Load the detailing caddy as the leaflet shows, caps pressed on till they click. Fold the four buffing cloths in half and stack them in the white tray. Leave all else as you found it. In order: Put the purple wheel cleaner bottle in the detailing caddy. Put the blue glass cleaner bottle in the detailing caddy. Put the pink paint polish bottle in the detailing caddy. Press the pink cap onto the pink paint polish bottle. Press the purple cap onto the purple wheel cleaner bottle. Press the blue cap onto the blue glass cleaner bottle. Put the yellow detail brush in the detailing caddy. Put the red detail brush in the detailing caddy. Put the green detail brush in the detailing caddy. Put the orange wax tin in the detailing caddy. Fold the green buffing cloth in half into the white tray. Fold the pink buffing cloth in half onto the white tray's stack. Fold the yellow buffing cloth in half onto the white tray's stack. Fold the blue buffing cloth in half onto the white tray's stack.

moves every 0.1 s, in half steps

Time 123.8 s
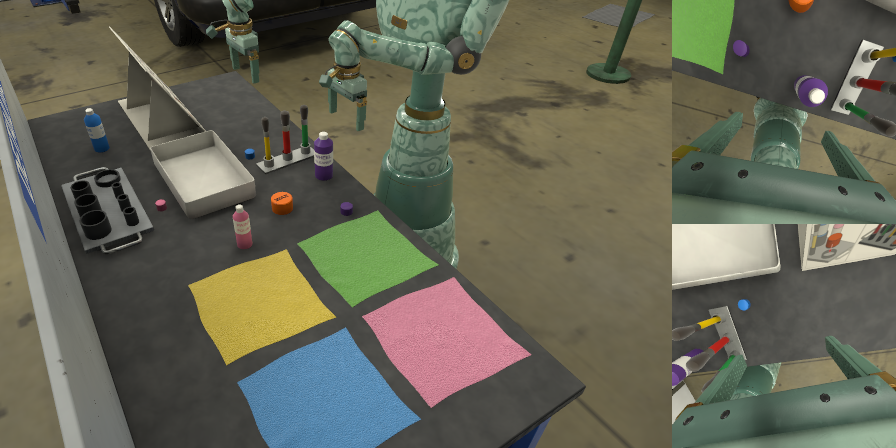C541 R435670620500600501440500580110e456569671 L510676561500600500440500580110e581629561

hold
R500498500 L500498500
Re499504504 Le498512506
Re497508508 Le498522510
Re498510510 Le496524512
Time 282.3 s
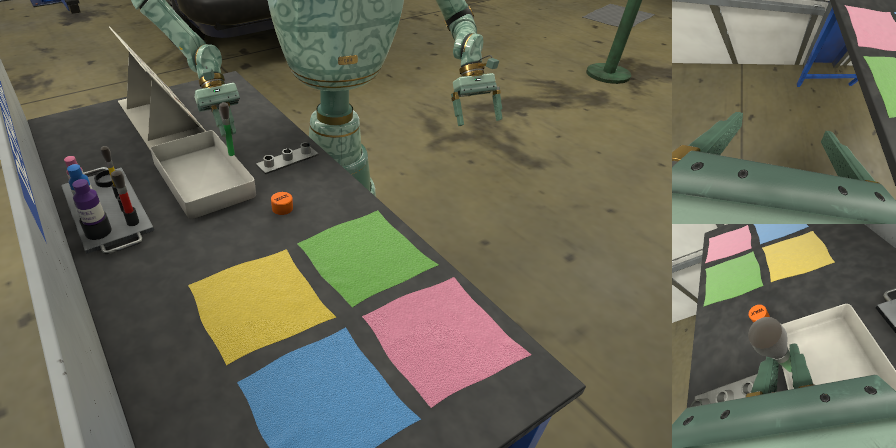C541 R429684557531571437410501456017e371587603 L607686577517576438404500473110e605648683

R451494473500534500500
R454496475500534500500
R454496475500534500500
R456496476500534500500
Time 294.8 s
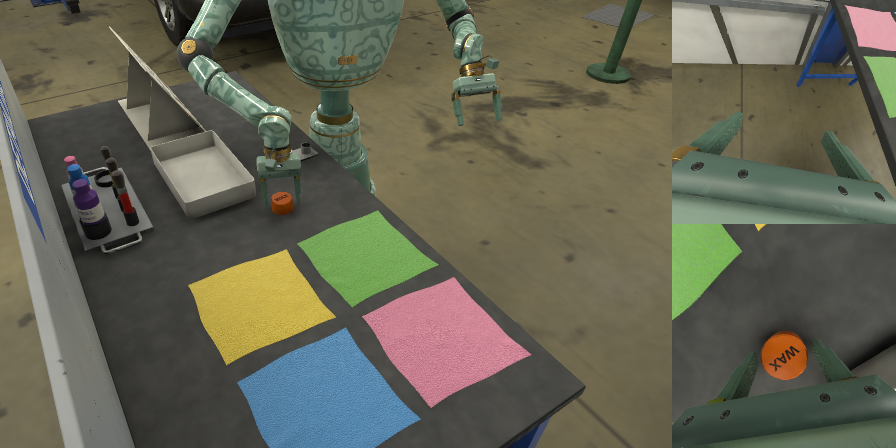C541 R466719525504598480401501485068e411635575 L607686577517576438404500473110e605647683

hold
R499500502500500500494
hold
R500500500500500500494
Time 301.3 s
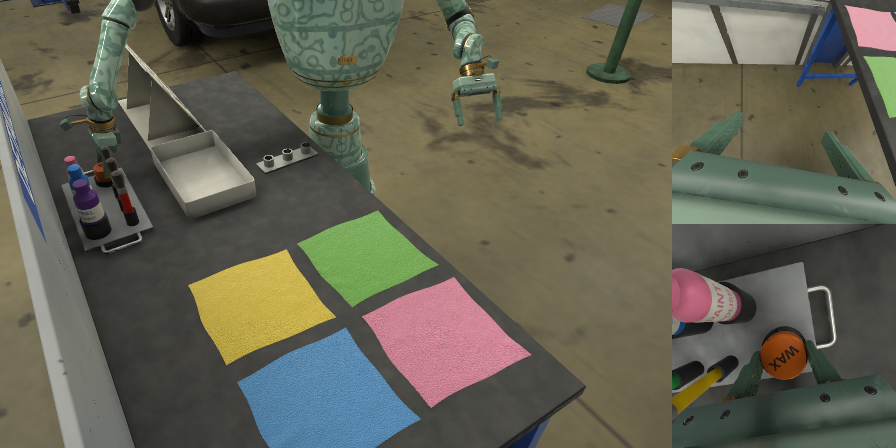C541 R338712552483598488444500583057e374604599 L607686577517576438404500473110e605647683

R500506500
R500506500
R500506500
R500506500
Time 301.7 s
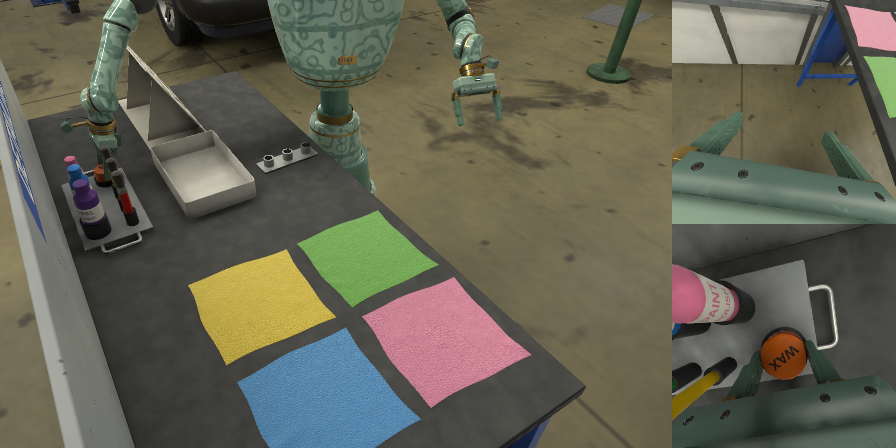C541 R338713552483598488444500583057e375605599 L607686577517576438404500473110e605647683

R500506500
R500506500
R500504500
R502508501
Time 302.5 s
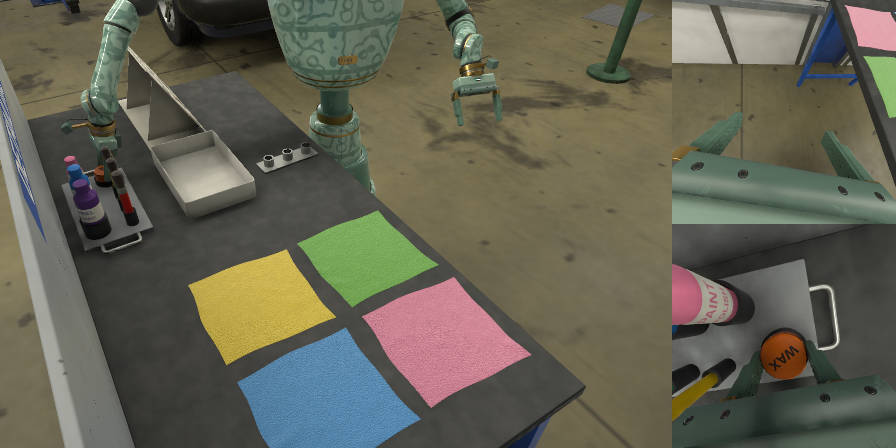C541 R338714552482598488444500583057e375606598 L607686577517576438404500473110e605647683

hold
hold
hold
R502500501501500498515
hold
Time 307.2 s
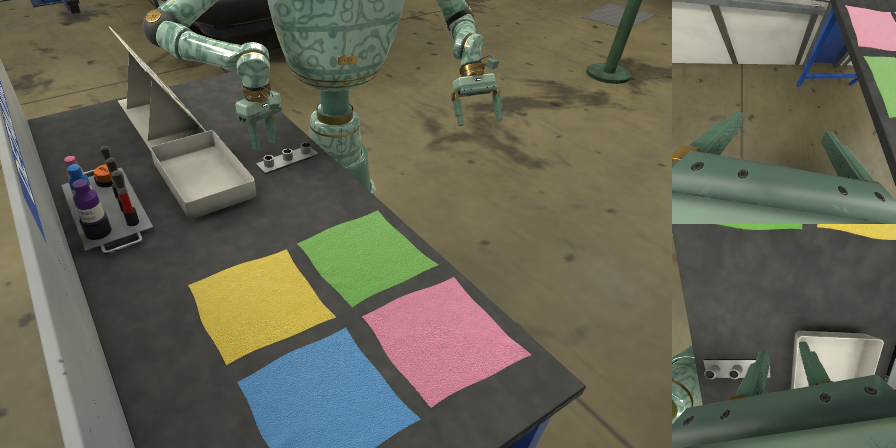C541 R457683541504600492436497424042e392622581 L607686577517576438404500473110e605648683

R555500505502468501500
R555500505500468503500
R555500505500468503500
R556502507503468502500
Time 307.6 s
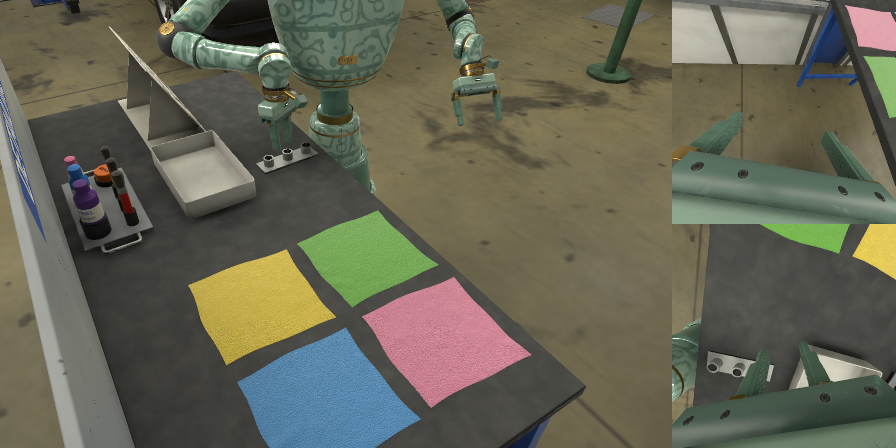C541 R469684542504600495456497410042e401626575 L607686577517576438404500473110e605648683

R554502506502468501500
R553502508500468503500
R554500511500468503500
R554502511502468504500
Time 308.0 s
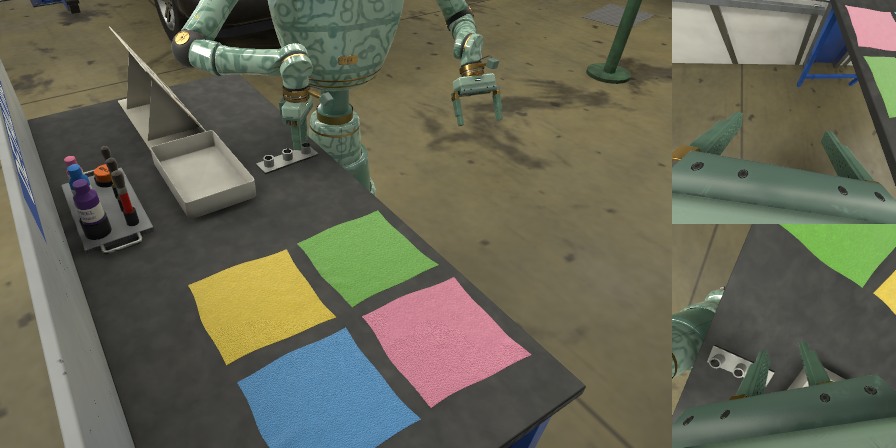C541 R481684544503600497480498402042e411630570 L607686577517576438404500473110e605648683

R552502512503468502500
R551502514502468501500
R551502514500468503500
R548504515500468503500
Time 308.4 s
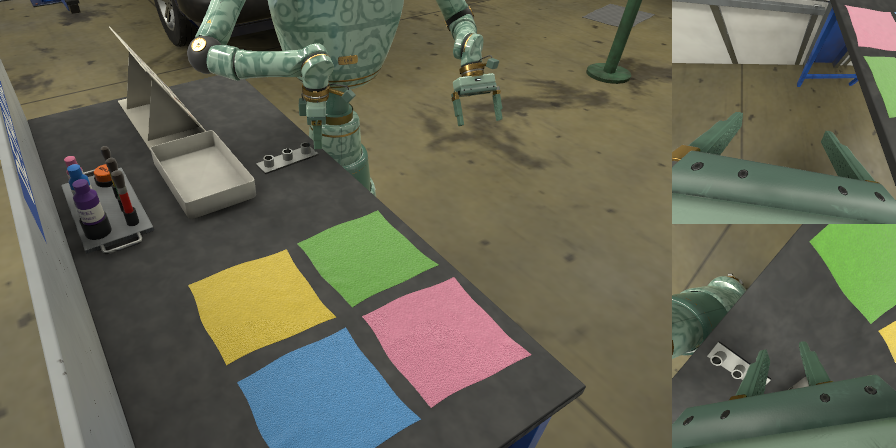C541 R492685547501600499504499400042e422632566 L607686577517576438404500473110e605648683

R543504515502472501500e541514497
R535502513502476501500
R526502511502482501500
R519500508500488500500
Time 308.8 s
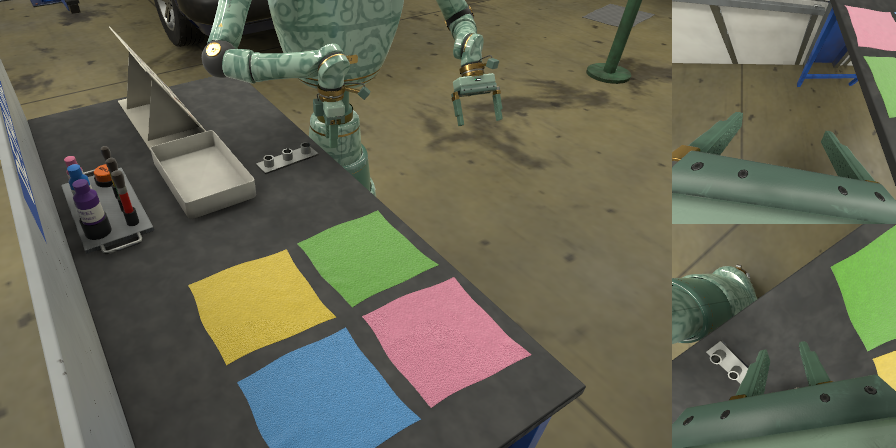C541 R500686550500600500523500403042e429634565 L607686577517576438404500473110e605647683

R511500505
R503500502500498500500
hold
hold
hold
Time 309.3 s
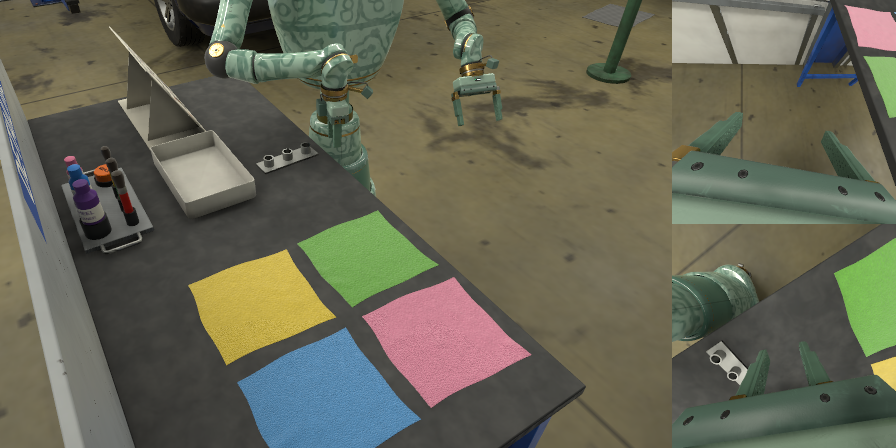C541 R502686550500600500526500403042e431634565 L607686577517576438404500473110e605647683

Re495476482
Re493450465
Re494436459
Re499434463
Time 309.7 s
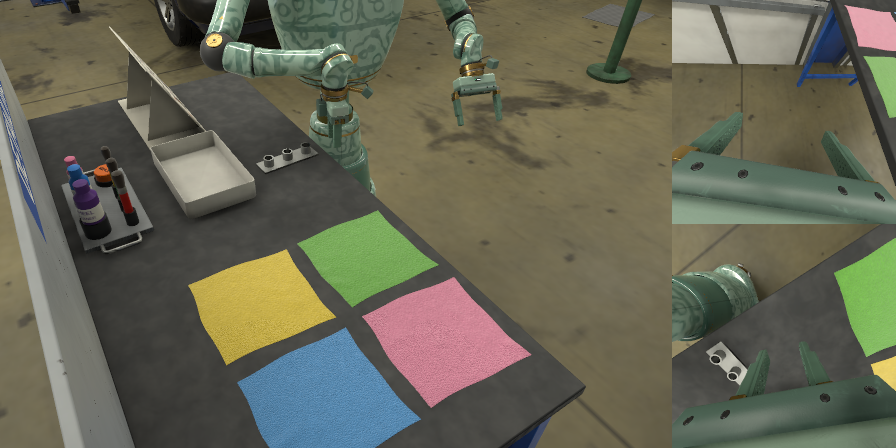C541 R501686550500600500526500403042e430625559 L607686577517576438404500473110e605647683

R500498500e504436466
R502498501e507434469
Re512434472
Re516430474
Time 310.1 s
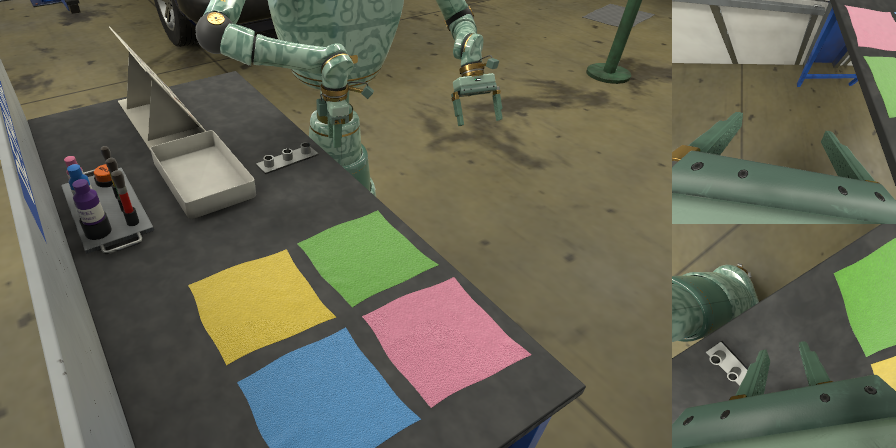C541 R502686550500600500525500403042e432611553 L607686577517576438404500473110e605647683

Re521432478
Re515452486
hold
hold
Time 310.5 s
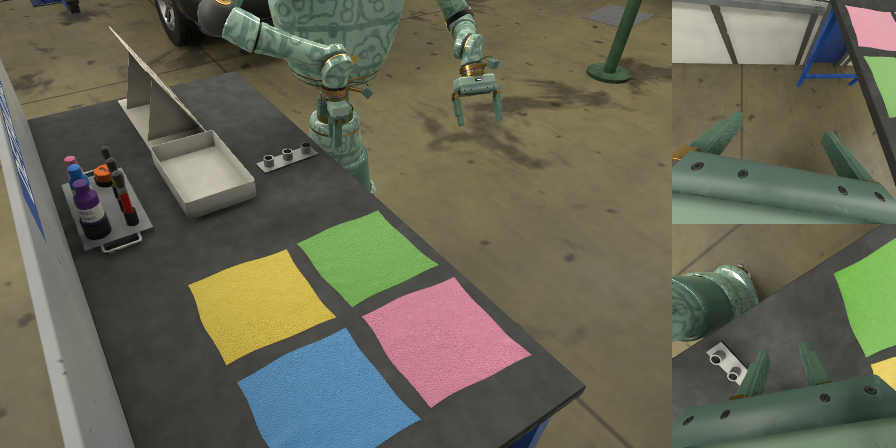C541 R501686550500600500525500403042e435601549 L607686577517576438404500473110e605647683

hold
L498500499
L489500495499502502500
L475500487499508504500
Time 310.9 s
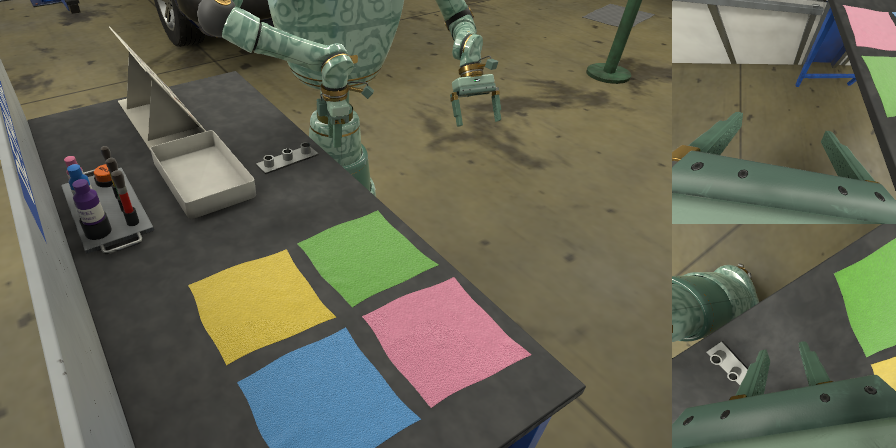C541 R501686550500600500525500403042e435602549 L605686576516576437403499475110e604648682

L457500475500512507500
L439502465500518510500
L422500458499524512500e505512452
L403496454499528512500e506510443
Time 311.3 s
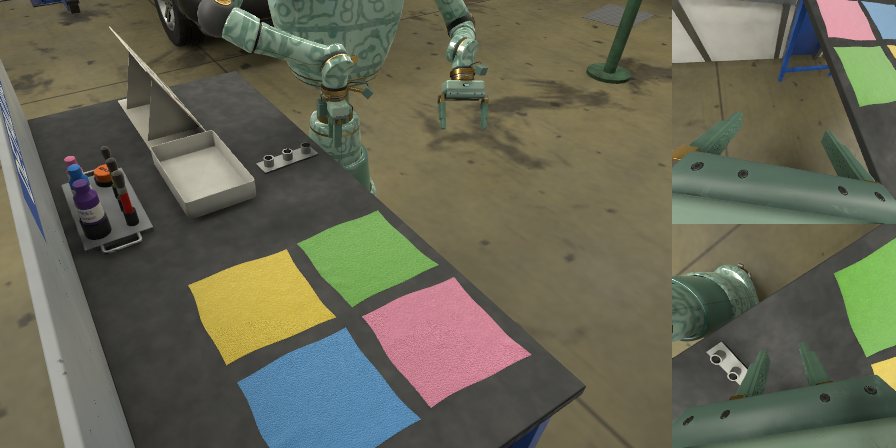C541 R501686550500600500525500403042e435602549 L591686567501577436401492489110e605650675

L387490452501534513500e507510431
L377486453501540513500e505508423
L366482457499546512500e507502414
L360478465501552508500e507494407
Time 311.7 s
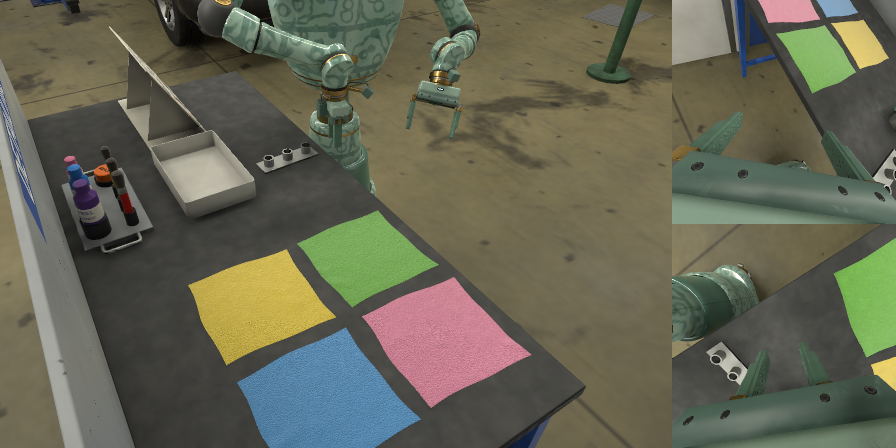C541 R501686550500600500525500403042e435602549 L564684557475576440403484520110e606652658

L362478477502556504500e507486400
L369478488503556500500e508478398
L381482502503556495500e508468398
L398490514505558489500e508458398
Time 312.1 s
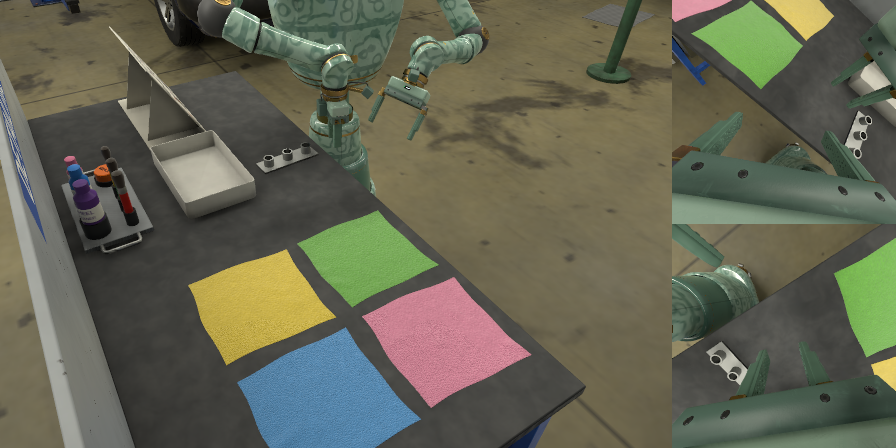C541 R501686550500600500525500403042e435602549 L536680555456578457419485557110e607648636

L421498522506558485500e509448401
L443504529507554480500e508438405
L468512529510550475500e506430411
L494516525511544471500e503426419
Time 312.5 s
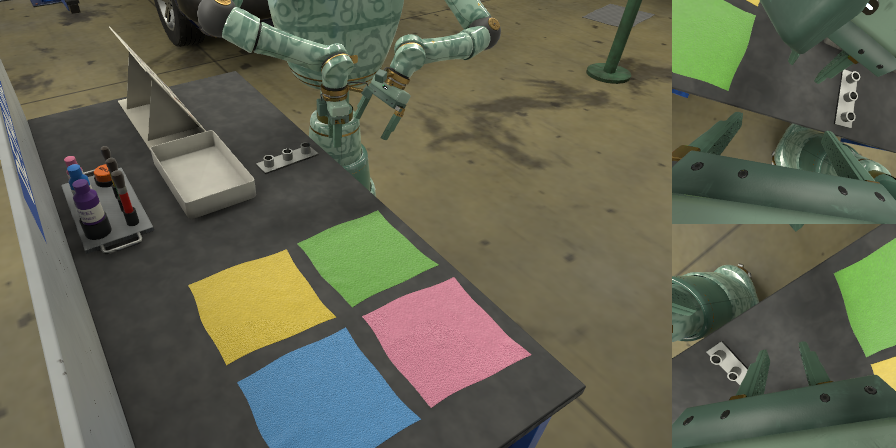C541 R501686550500600500525500403042e435602549 L526681560457588479445493583110e608635616

L517518521509540470500e503422429
L536518515509534467500e502420438
L549516510509526467500e500424448
L558510504509520470500e498430457
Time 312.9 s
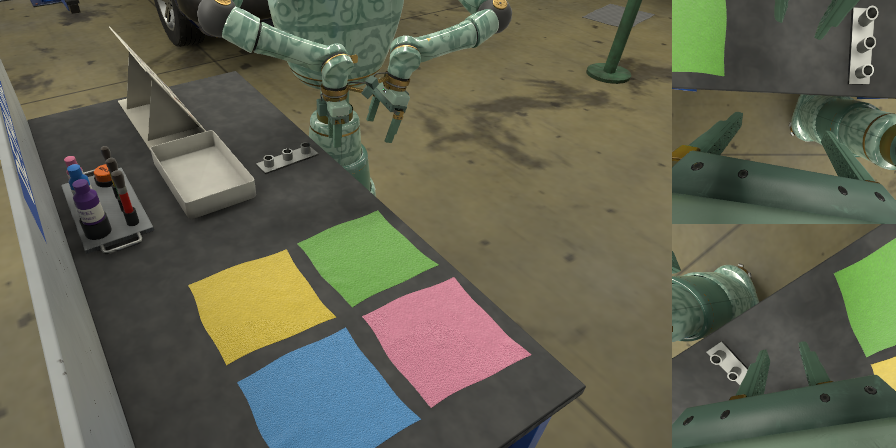C541 R501686550500600500525500403042e435602550 L534685563476597493464498593110e609619603

L563506500508516471500e500432466
L563502498507512473500e498438472
L558498494506510477500e496446478
L549496496505506482500e497454483
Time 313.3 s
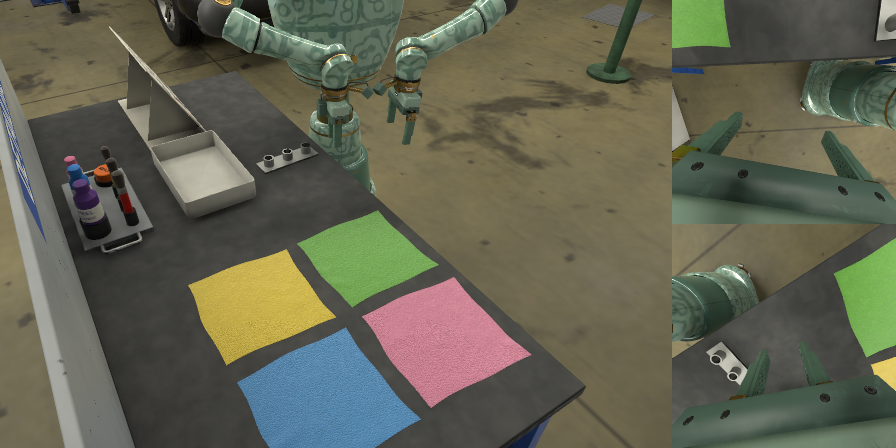C541 R501686550500600500525500403042e435602549 L547686562494600499473500596110e609606597

L539496496503504485500e496466488
L524496497502502490500
L510496500
hold
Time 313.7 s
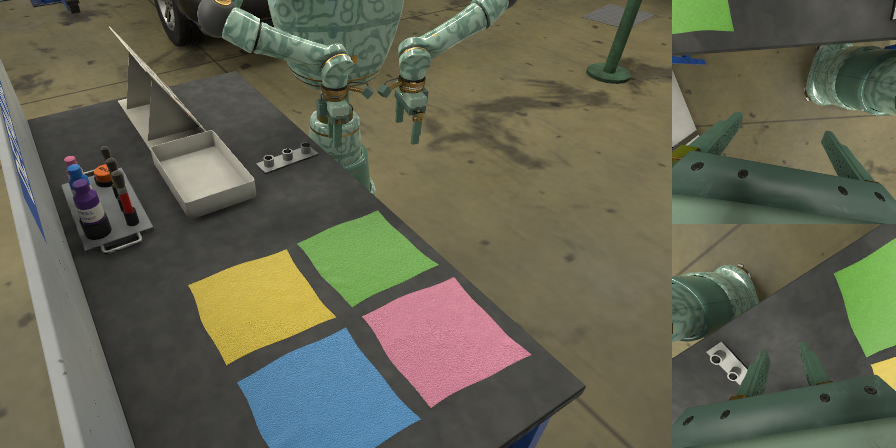C541 R501686550500600500525500403042e435602549 L552685562500600500474500596110e609601595

hold
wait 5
B501501499
B502504495
B504508490
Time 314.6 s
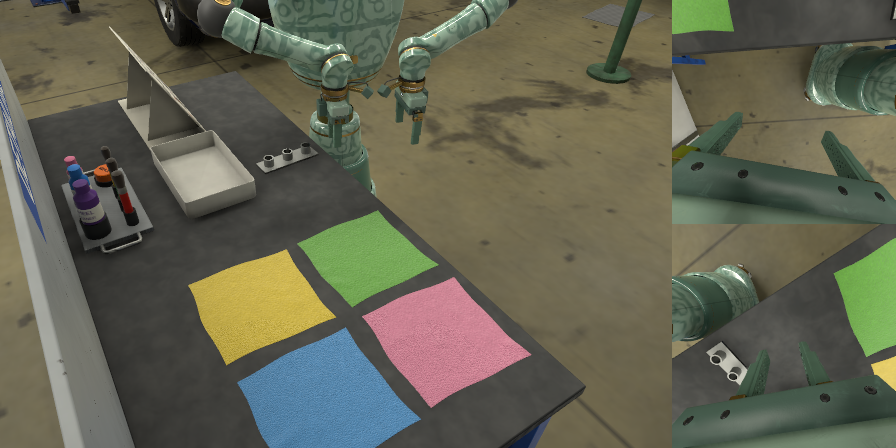C541 R501686550500600500525500403042e435602550 L552685561500600500474500597110e609601594

B507512485
B509517479
B511521474
B514525469
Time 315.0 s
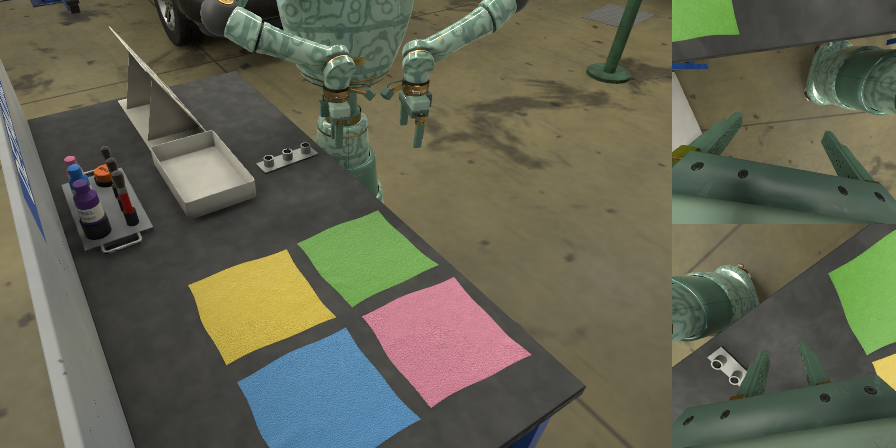C541 R503686548500600500519500402042e437602552 L554685556500600500480500598110e613601586

B517529464
B518532460
B520534457
B522538452
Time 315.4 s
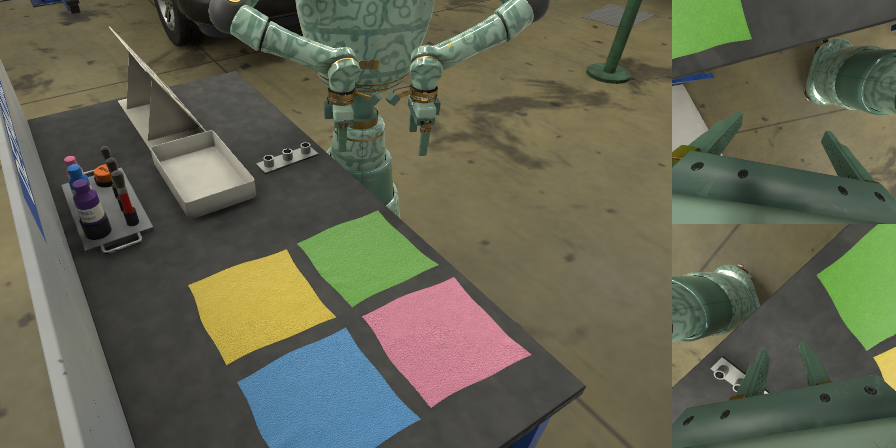C541 R506686544500600500507500400042e441602556 L558685546500600500492500600110e620601569

B524541449
B526543445
B528545442
B529548439
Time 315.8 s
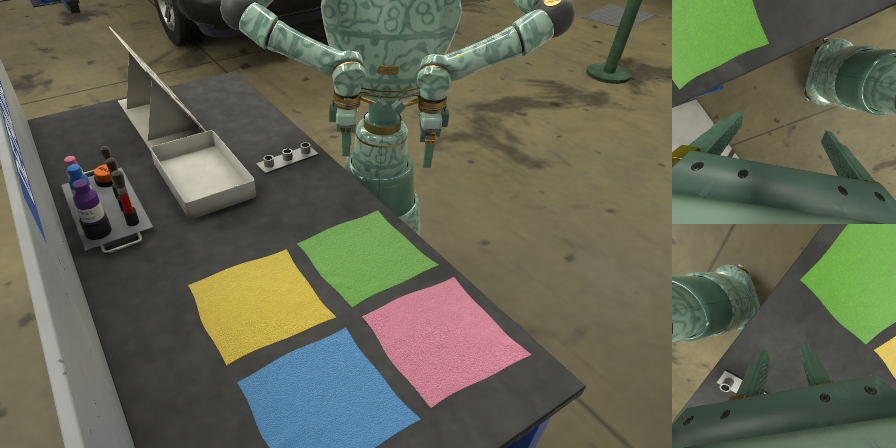C541 R510686539500600500490500400042e447602561 L561685532500600500509500600110e626601544

B529549439
B530550436
B531551435
B532552434
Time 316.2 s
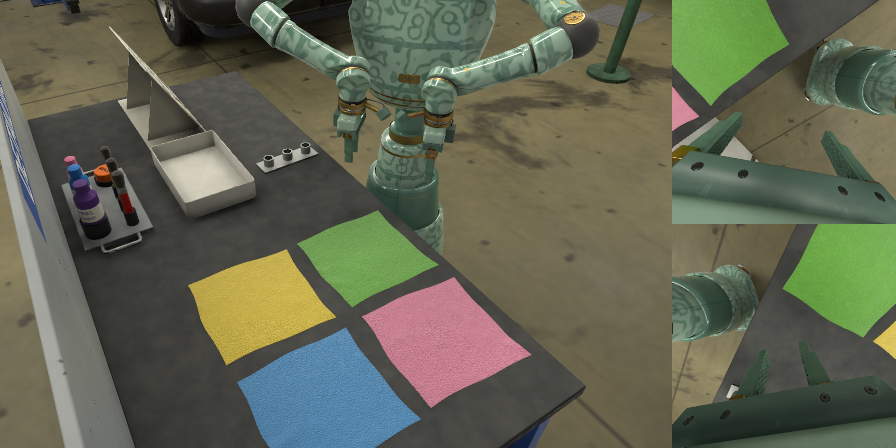C541 R513686531500600500471500404042e455602565 L561685515500600500528500596110e628601514

B532552433
B531551434
B531551435
B531552434
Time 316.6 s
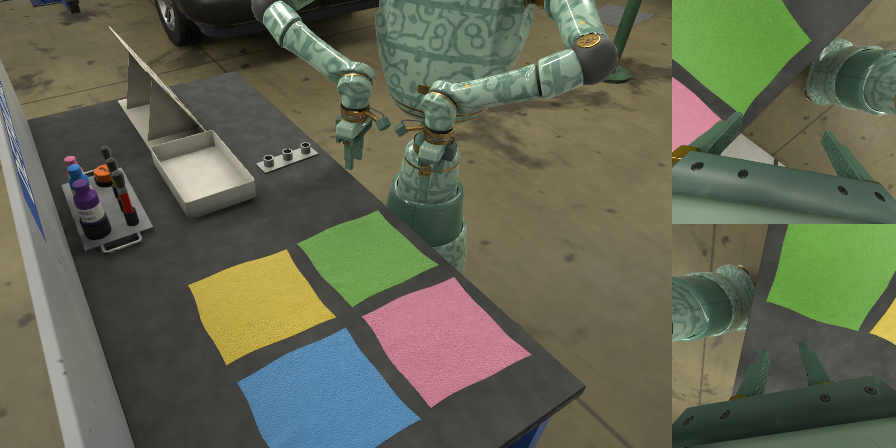C541 R514686523500600500453500412042e464602568 L558685497500600500546500589110e623601483

B531551436
B530549438
B529548440
B527545442
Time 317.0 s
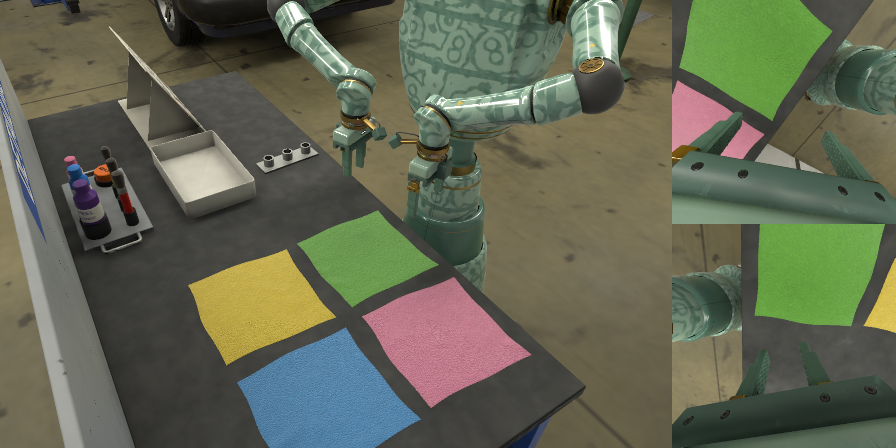C541 R514686515500600500437500422042e474602568 L552685481500600500562500578110e613601455

B526543445
B524540449
B522537453
B520534457
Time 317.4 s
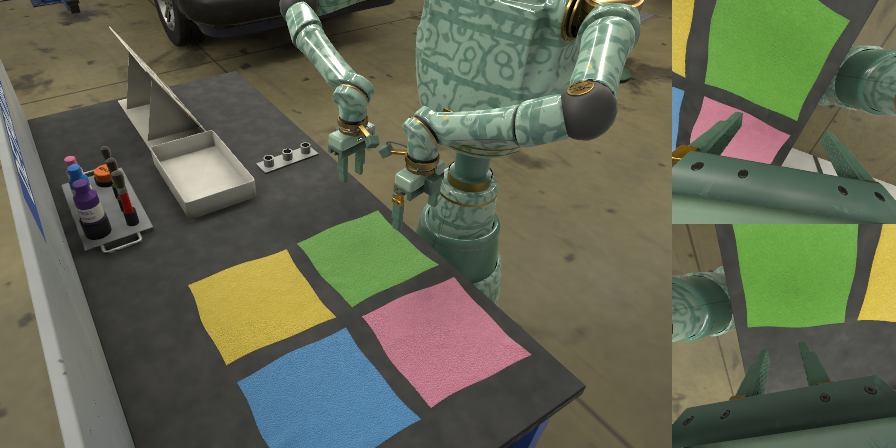C541 R512686508500600500425500433042e481602568 L545685469500600500574500567110e601601434

B517531461
B515528465
B514524470
B511520475
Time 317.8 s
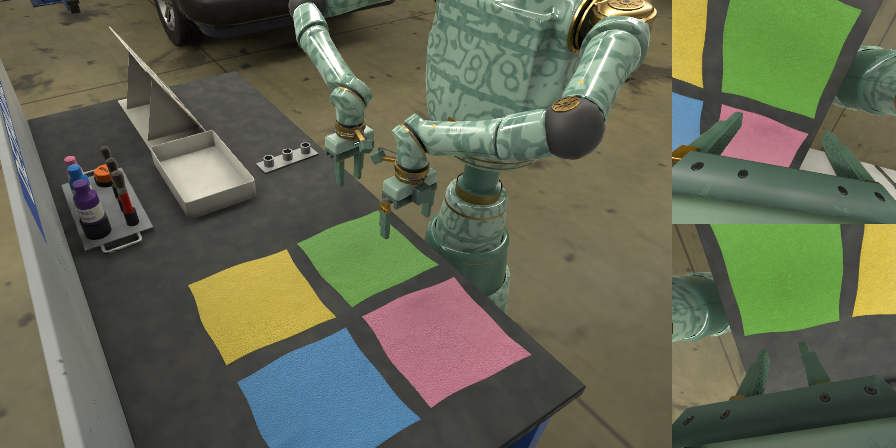C541 R511686504500600500419500442042e486602567 L539685462500600500581500559110e591601421

B509516481
B506512486
B504507491
B502503496
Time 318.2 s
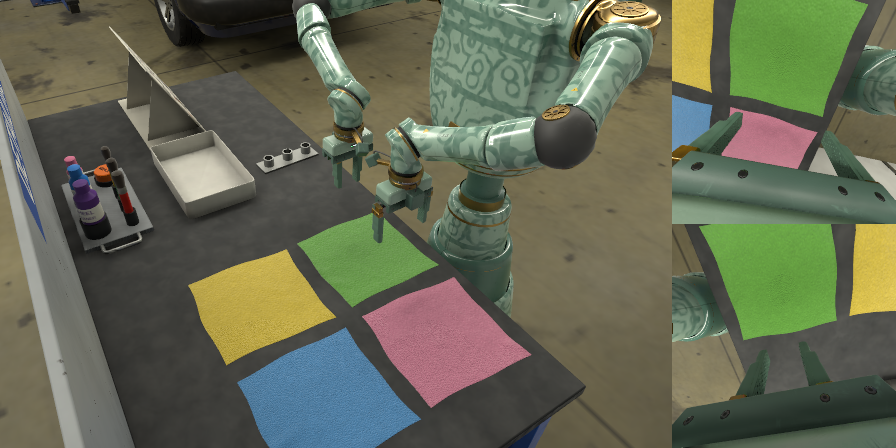C541 R510686503500600500416500446042e488602566 L536685459500600500583500555110e586601415

hold
hold
hold
hold
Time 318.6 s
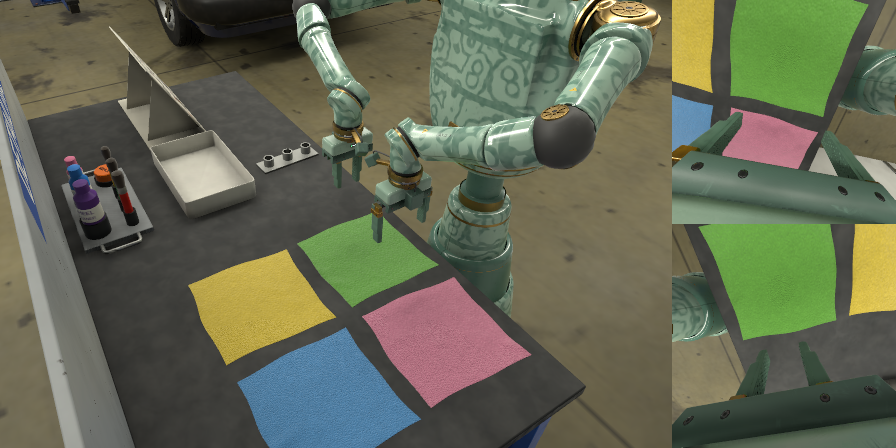C541 R509686503500600500416500446042e488602566 L536685459500600500583500555110e586601415

R500516500500500500504 L500516500500500500460
R498534499 L497534500500500500460
R497552498 L496552499500500500460
R497564498 L494564501500500500476
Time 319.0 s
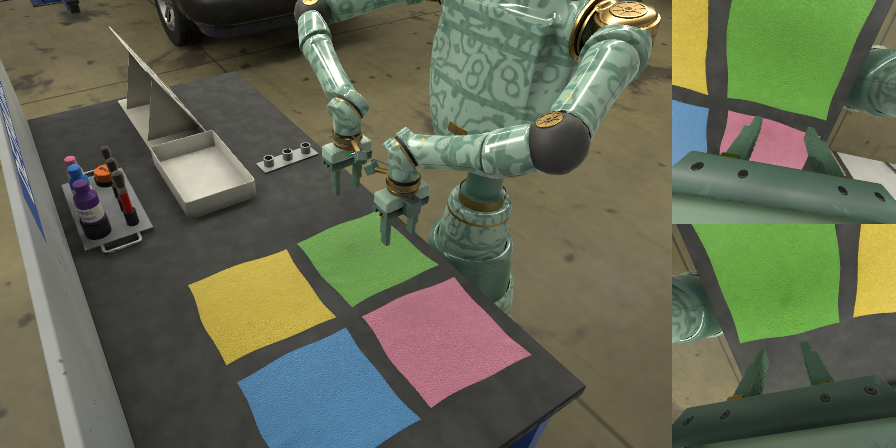C541 R509693502500600500416501446046e489606565 L536692458501600500583499555059e585605417

R497568498 L496568502
R497570498 L497568500
R497570498 L496568499
R497566498 L496566499
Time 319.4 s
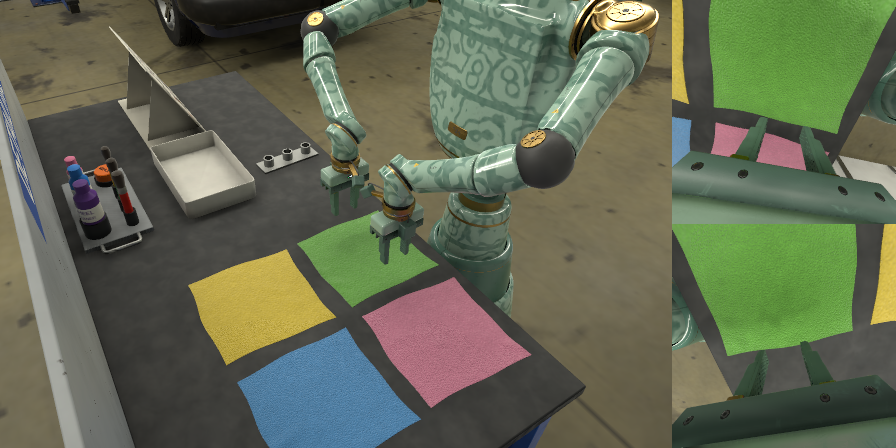C541 R508708502500600500416501446046e493616562 L535707458501600500583499555046e584615421

R498560499 L496560502
R498550499 L496550502
R498536499 L497536500499502502500
R498526499 L498526499
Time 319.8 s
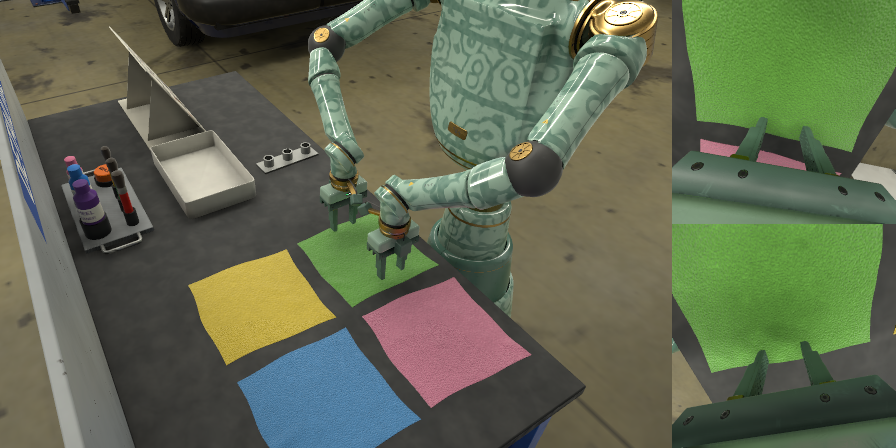C541 R508719502500600500416500445046e497623560 L534719458501600500584500554046e584623426

R500514500 L500514500
hold
R500498500
hold
L500498500
hold
